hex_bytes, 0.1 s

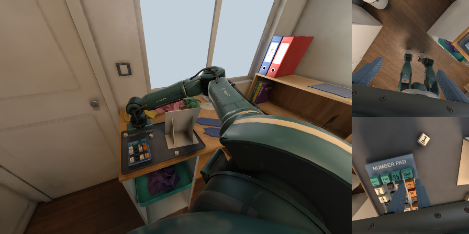R -158 445 396, 0 100 0, 93 0 36, 21. L -375 165 21, 0 100 0, 67 0 74, 110. Base. Head -48 36. Camera 500, 0 59 81, 100 0 0

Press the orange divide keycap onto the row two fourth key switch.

7FF7FD7DB800800800CFD800800800800800800000800800800800800
